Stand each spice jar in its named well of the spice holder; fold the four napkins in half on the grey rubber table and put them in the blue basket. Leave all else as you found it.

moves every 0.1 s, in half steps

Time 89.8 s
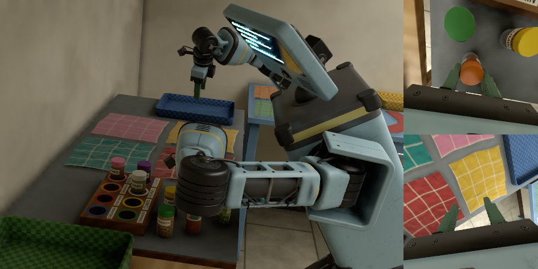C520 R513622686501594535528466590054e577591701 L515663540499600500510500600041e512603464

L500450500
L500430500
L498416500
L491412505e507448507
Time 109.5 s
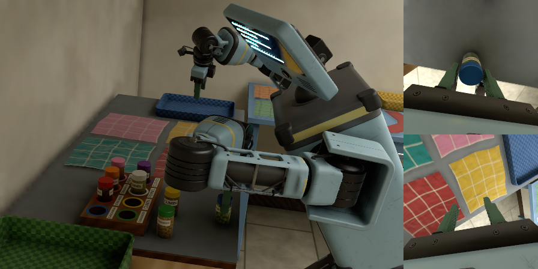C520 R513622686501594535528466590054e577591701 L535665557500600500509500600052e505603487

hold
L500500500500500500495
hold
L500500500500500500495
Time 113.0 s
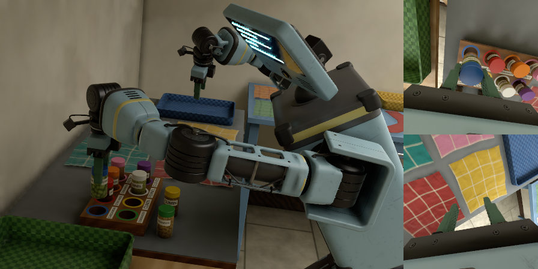C520 R513622686501594535528466590054e577591701 L451648543500600500510500600041e505599489

L500550502
L502532500
L500518500500500500500
L500508500
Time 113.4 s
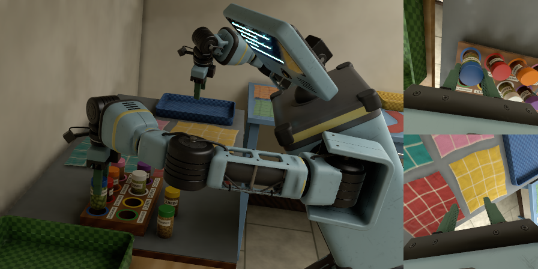C520 R513622686501594535528466590054e577591701 L451654543500600500510500600041e505603488

hold
hold
L500504500
L498508498
L498512498
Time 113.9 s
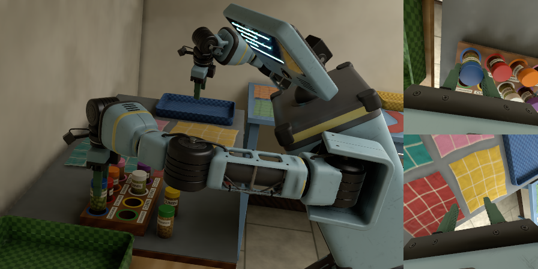C520 R513622686501594535528466590054e577591701 L451655543500600500510500600041e505604489

L498514498
L500516500
L500516500
L500518500
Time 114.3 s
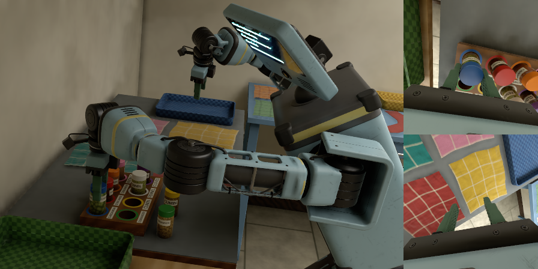C520 R513622686501594535528466590054e577591701 L451658543500600500510500600041e505605488

L500518500
L500512500
L500506500
L500504500
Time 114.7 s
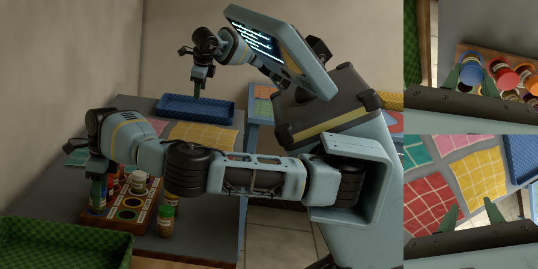C520 R513622686501594535528466590054e577591701 L451661542500600500510500600041e505607488

hold
hold
hold
L500500500500500500513
hold
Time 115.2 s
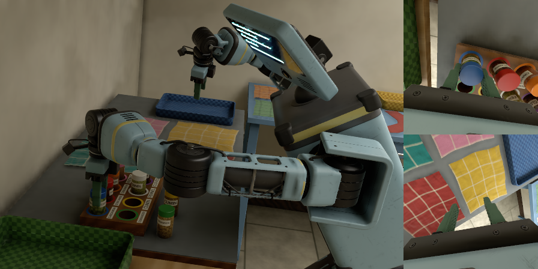C520 R513622686501594535528466590054e577591701 L451662542500600500510500600045e505607488

hold
hold
hold
hold
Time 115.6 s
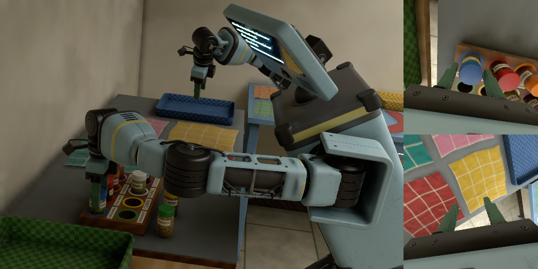C520 R513622686501594535528466590054e577591701 L451662542500600500510500600054e505607488

L500490500
L500476500
L500454500
L506440499
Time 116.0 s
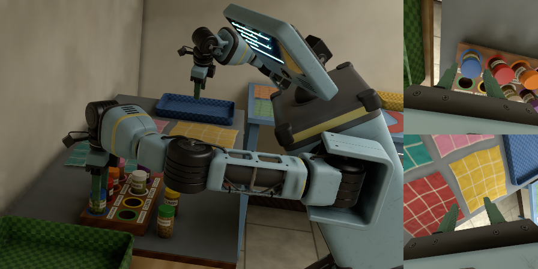C520 R513622686501594535528466590054e577591701 L451657542500600500510500600054e505605488

L529442496
L556456489500500500503
L577478484
L589498482
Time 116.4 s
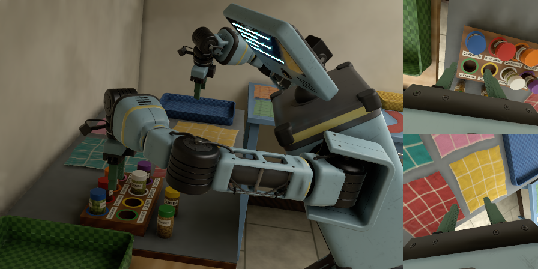C520 R513622686501594535528466590054e577591701 L464647540499600500510500600057e507600479

L595510482e519500434
L597512485500500498503e520498440
L595510484
L593510482
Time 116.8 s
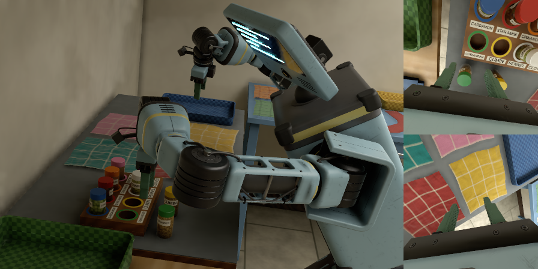C520 R513622686501594535528466590054e577591701 L484649536499600500510500600060e511600467

L579508484
L562506488
L541504493
L525504497
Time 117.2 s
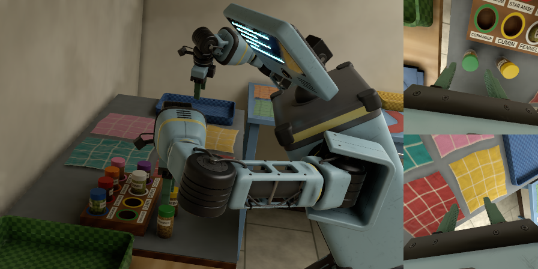C520 R513622686501594535528466590054e577591701 L495650534500600500510500600060e514601460

L512502500
hold
L500500500
hold
L498502500
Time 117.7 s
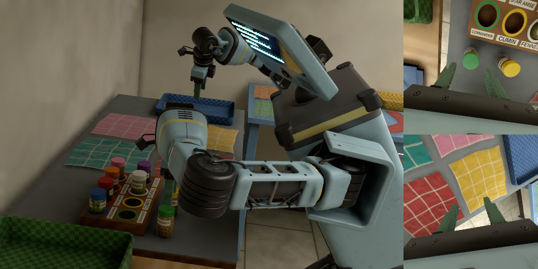C520 R513622686501594535528466590054e577591701 L497650534500600500510500600060e514601460

L498512500
L500524500500500500497
L500538500
L498548500
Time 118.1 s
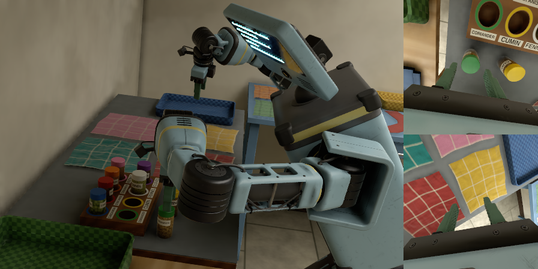C520 R513622686501594535528466590054e577591701 L497656534500600500510500600057e514604460

L498550500e501516496
L500542500e500514498
L502528500
L500518500
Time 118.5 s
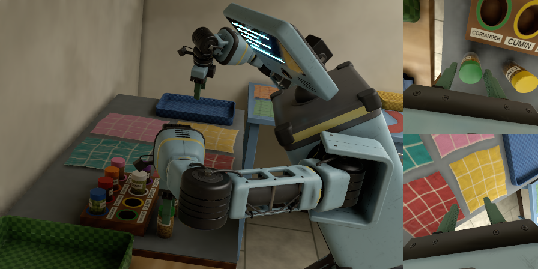C520 R513622686501594535527466590054e577591701 L497664534500600500510500600057e514608460

hold
L500502500
L500500500500500500495
hold
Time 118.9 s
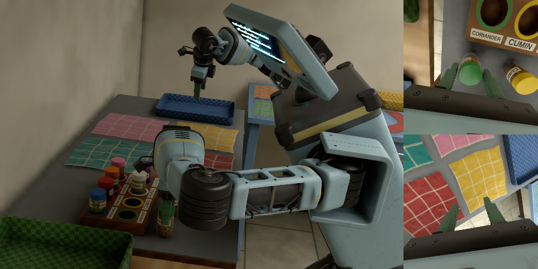C520 R513622686501594535528466590054e577591701 L496665534500600500510500600052e514608460

L500500500500500500495
hold
L500500500500500500495
hold
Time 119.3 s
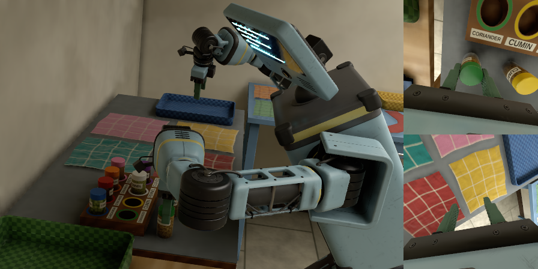C520 R513622686501594535528466590054e577591701 L496665534500600500510500600042e514608460

L500500500500500500495
hold
L500500500500500500495
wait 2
L500492500
L500482500
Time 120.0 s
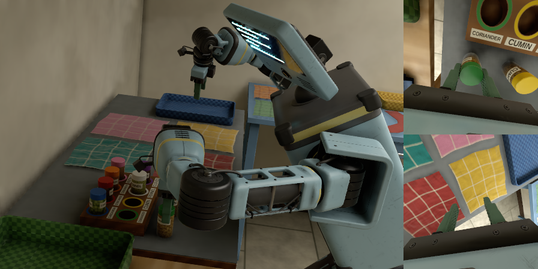C520 R513622686501594535528466590054e577591701 L496664534500600500510500600042e514608460

L502464500
L498450500
L483438504
L466436510
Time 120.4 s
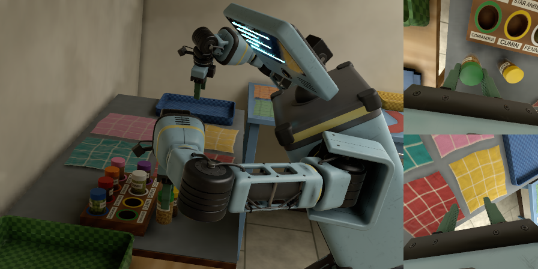C520 R513622686501594535528466590054e577591701 L495655534500600500510500600041e514603460

L441458518
L422484522e482490542
L416500521e482492546
L425504520
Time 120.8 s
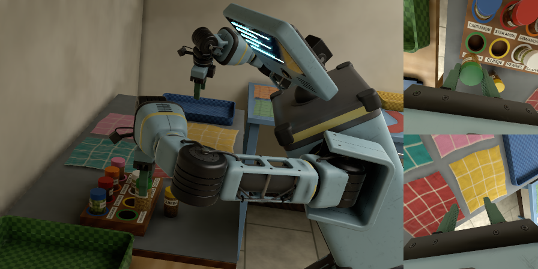C520 R513622686501594535527466590054e577591701 L478649539501600500510500600041e510600469

L441512516
L460520511
L479522505
L494516501
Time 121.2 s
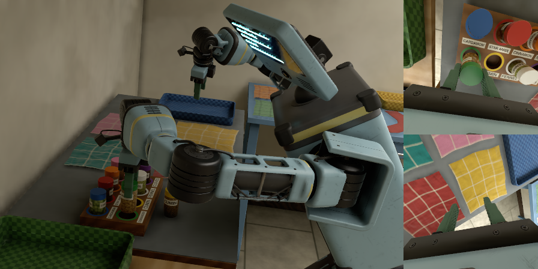C520 R513622686501594535528466590054e577591701 L471653541500600500510500600041e508602474

L500508500
hold
hold
hold
L498504500
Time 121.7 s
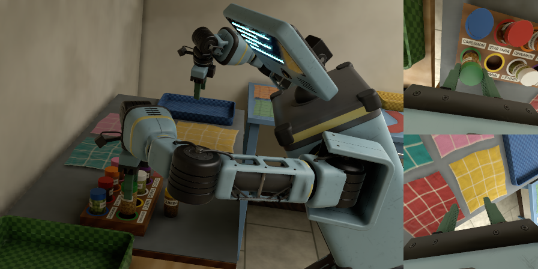C520 R513622686501594535528466590054e577591701 L471654541500600500510500600041e508603474

L498508500
L498512500
L498514500
L498516500
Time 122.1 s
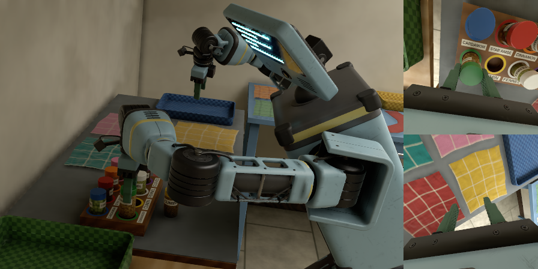C520 R513622686501594535528466590054e577591701 L470657541500600500510500600041e508604474

L500516500
L500518500
L500518498
L500512498
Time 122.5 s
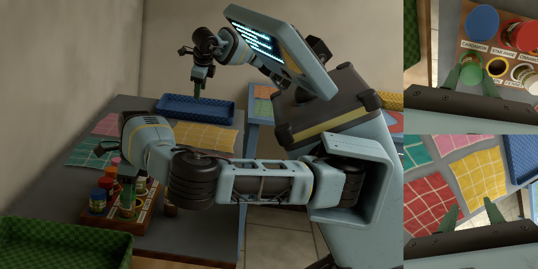C520 R513622686501594535528466590054e577591701 L470661541500600500510500600041e508606474

L500508500
hold
L500502502
hold
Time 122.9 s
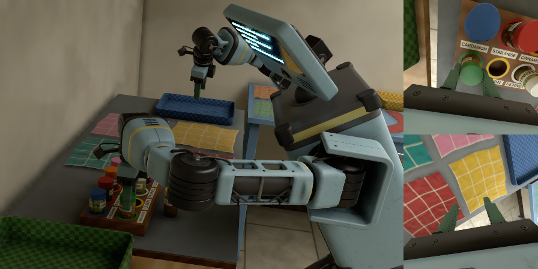C520 R513622686501594535528466590054e577591701 L470662541500600500510500600041e508607474

L500500500
hold
hold
L500500500500500500513
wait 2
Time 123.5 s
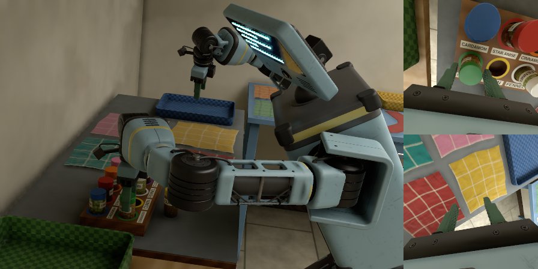C520 R513622686501594535528466590054e577591701 L470662541500600500510500600054e508607474

hold
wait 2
L500490500
L500478500
L500456500
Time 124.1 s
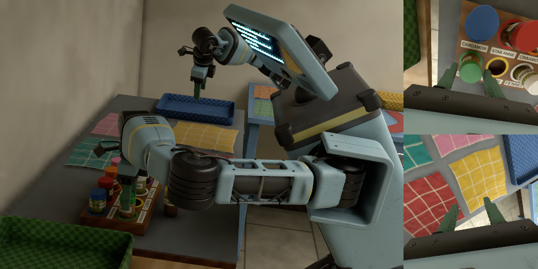C520 R513622686501594535528466590054e577591701 L470660541500600500510500600054e508606474

L506442503
L524442515
L544456530500500500503
L561480544
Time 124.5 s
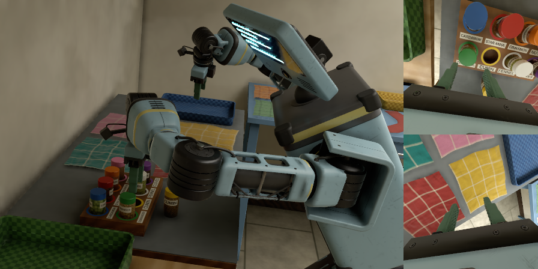C520 R513622686501594535528466590054e577591701 L475648544500600500510500600058e508600475

L572502550500500500503
L576510552e495492524
L574510552e494492531
L563508545
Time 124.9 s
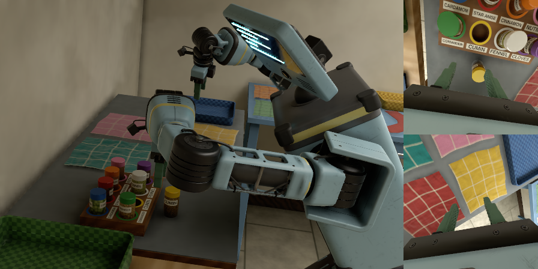C520 R513622686501594535528466590054e577591701 L491649555500600500510500600061e507599481

L550508535
L533506523
L520502515
L509500507
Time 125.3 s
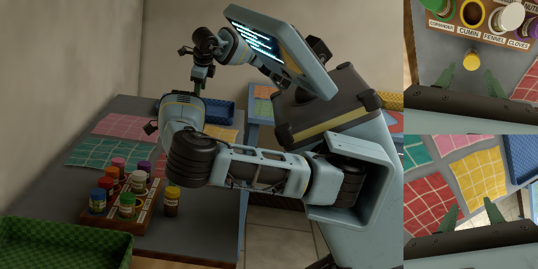C520 R513622686501594535528466590054e577591701 L499650560500600500510500600061e506599485

hold
hold
L498512500
L498526500500500500497
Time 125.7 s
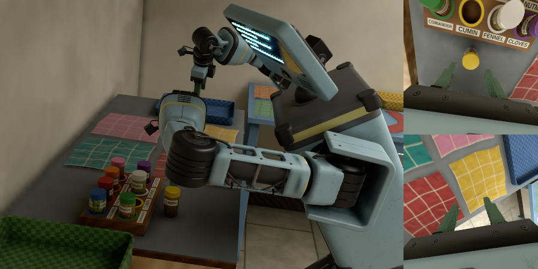C520 R513622686501594535528466590054e577591701 L499651561500600500510500600061e506600485

L500540500
L500548498
L500548500
L500542500
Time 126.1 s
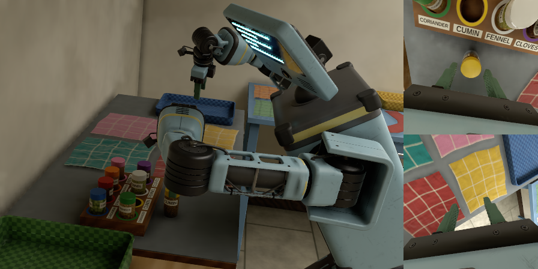C520 R513622686501594535528466590054e577591701 L499660561500600500510500600058e506605485

L500530500
L500518500
hold
L500502500
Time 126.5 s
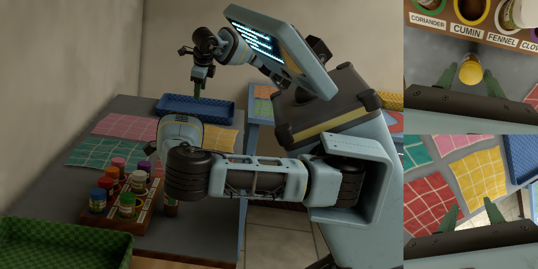C520 R513622686501594535528466590054e577591701 L499665561500600500510500600058e505607485

L500500500502500500495
hold
L500500500500500500495
L500500500500500500495
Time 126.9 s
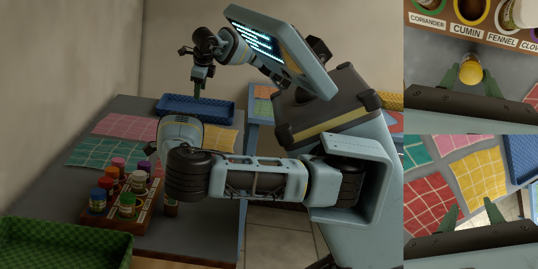C520 R513622686501594535528466590054e577591701 L499665561500600501510499600050e505608484

L500500500500500500495
L500500500500500500495
L500500500500500500495
L500500500500500500495
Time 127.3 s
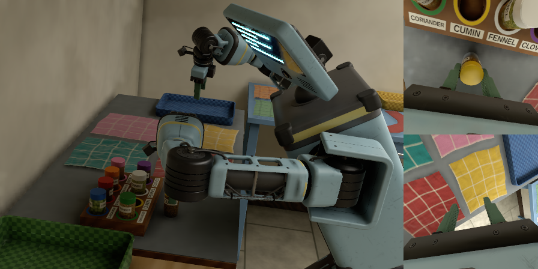C520 R513622686501594535528466590054e577591701 L499665561500600501510499600041e505608484

hold
L500500500500500500495
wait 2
L500492500
L500482500
L500464500
L496448499
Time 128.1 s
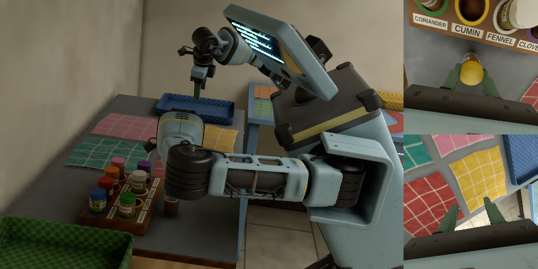C520 R513622686501594535528466590054e577591701 L499661561500600501510499600041e506606484

L482434500498500500500
L464434497
L438456494e501476508
L418484491e501488506
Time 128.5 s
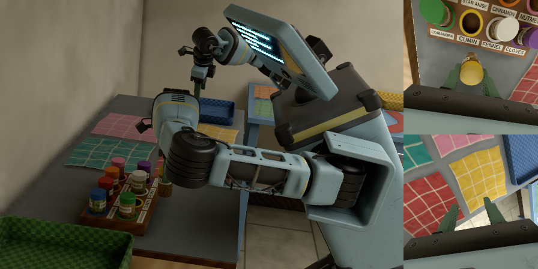C520 R513622686501594535528466590054e577591701 L491649560500600500510500600041e506599485

L414500491
L420504493
L440518494
L460522497
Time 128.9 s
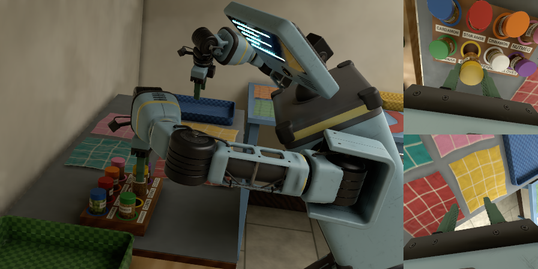C520 R513622686501594535527466590054e578590702 L475650559501600500510500600041e505600489

L478524497
L492518499
L500508502
hold
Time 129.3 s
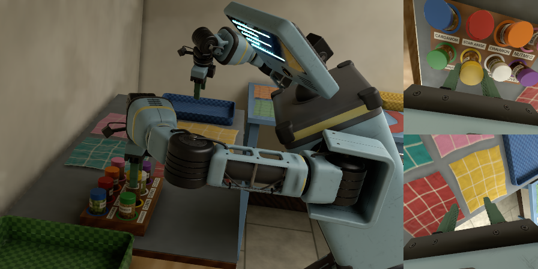C520 R513622686501594535528466590054e578590702 L472654558500600500510500600041e505602489

hold
hold
L500504498
L502508498
L502512498
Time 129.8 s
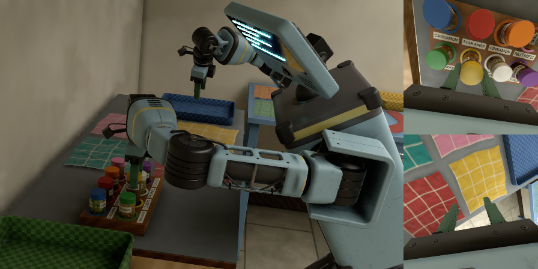C520 R513622686501594535528466590054e578590702 L472655558500600500510500600041e505603489

L500514498
L500516500
L500518500
L500518500
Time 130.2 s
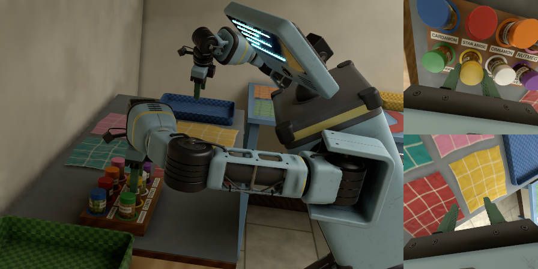C520 R513622686501594535528466590054e578590702 L472658558500600500510500600041e505605489

L500518500
L500512500
L500508500
L500504500
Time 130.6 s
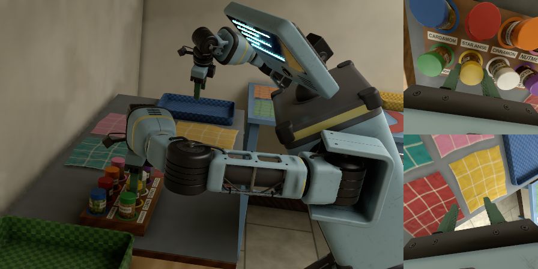C520 R513622686501594535528466590054e578590702 L472661558500600500510500600041e505606489

L500504500
hold
hold
hold
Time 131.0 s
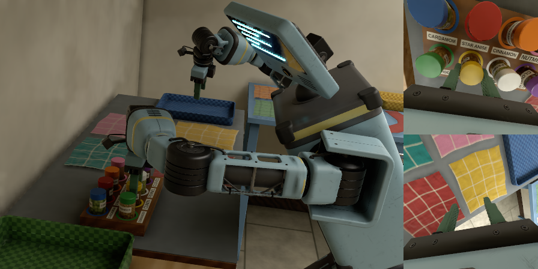C520 R513622686501594535528466590054e578590702 L472662558500600500510500600041e505606489

L500500500500500500511
hold
hold
hold
L500494500
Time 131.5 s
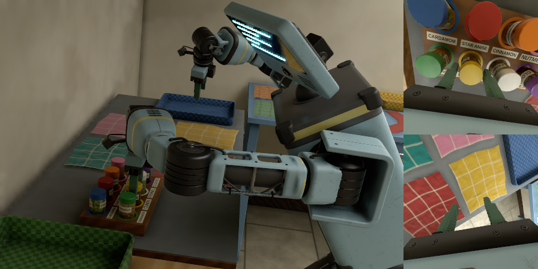C520 R513622686501594535528466590054e578590702 L472662558500600500510500600052e505606489

L502484500
L500468500
L500448500
L501432494
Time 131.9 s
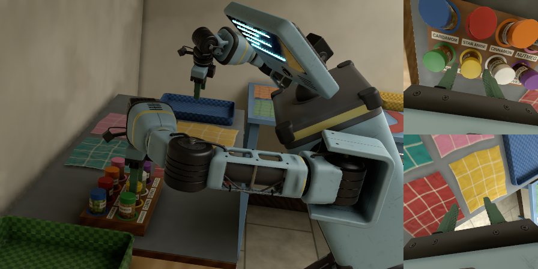C520 R513622686501594535528466590054e578590702 L472655558500600500510500600052e505603489

L504424484500498500500
L505436462500490500500
L509464435500478500500
L511486415500472498500
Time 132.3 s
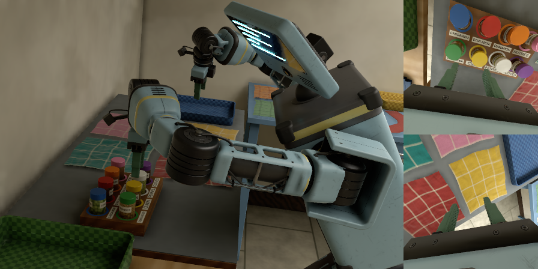C520 R513622686501594535528466590054e578590702 L473643553500600500504500600052e507597482

L512494409500472498500
L511498417500474500500e524496425
L509498433500480500500
L507498450500486500500
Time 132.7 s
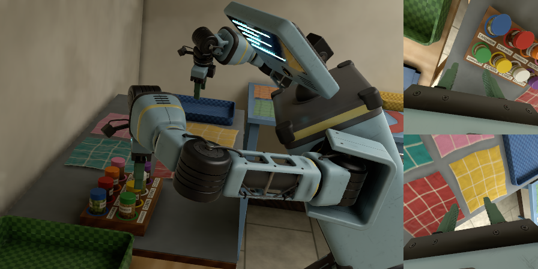C520 R513622686501594535528466590054e578590702 L476641533500600500483500599052e512597466

L504500468500490500500
L502502484
L501502494498498498500
hold
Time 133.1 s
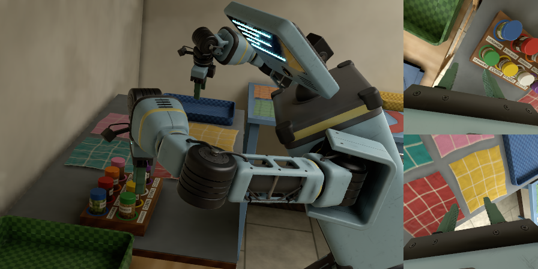C520 R513622686501594535528466590054e578590702 L477642528500600500478500598052e514597462

L500500502500500500500
hold
B500499499
B500495496
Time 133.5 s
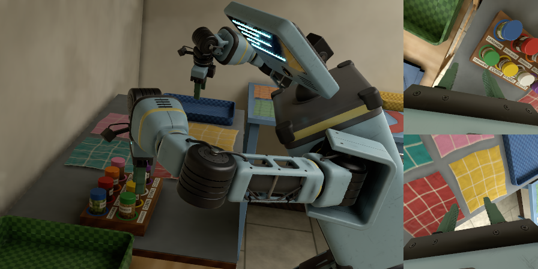C520 R513622686501594535528466590054e578590702 L477642528500600500478500598052e513597462

L500500500 B500490492
B500485488
B501480485
B501476482
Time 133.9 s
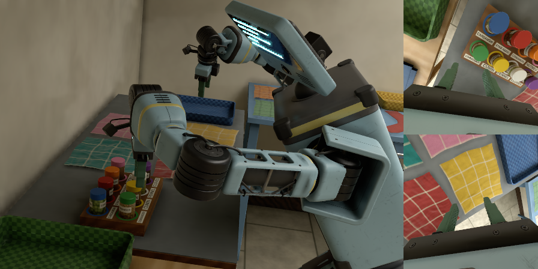C520 R518621695502593535531466589054e583590709 L476642539500600500482500598052e511597471

B501473478
B500470475
B500467473
B501465472
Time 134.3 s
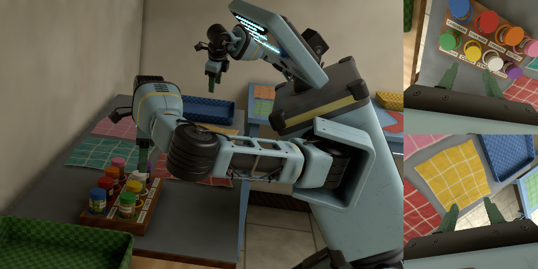C520 R529622714505594535537466586054e595590723 L476642561500600500489500599052e506597492

B501463471
B501462471
B500463471
B500464471
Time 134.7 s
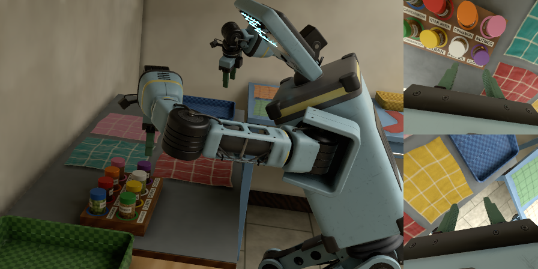C520 R544622737508594534544466583054e611590740 L479642590500600500497500600052e502597517

B500466472
B501468475
B501471477
B501474479
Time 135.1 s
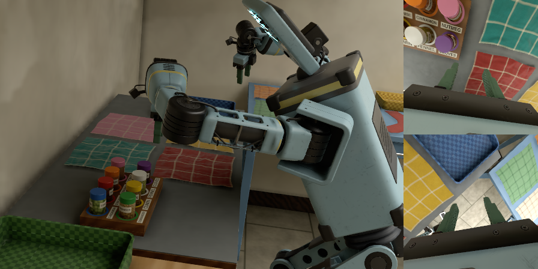C520 R560622756511594534551466579054e627590754 L483642614500600500505500600052e500597540

B500479483
B500483487
B500488490
B500493494
